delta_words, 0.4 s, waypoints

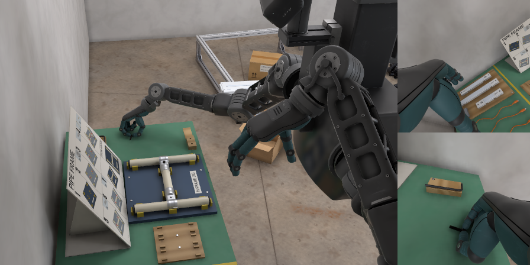R -247 1092 1503, -5 94 -33, -99 0 14, 0, tips 18 35 106, 19 55 107, 7 44 69, -10 41 61. L 137 552 695, 0 100 0, 99 0 17, 96, tips 15 12 123, 21 -106 124, 4 -106 125, -13 -107 122. Base. Camera 1848, 1 58 82, 100 -2 0

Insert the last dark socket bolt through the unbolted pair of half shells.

R up 28 open 1t500502499i500498499m500500500r500500501 L right 0 B500500500
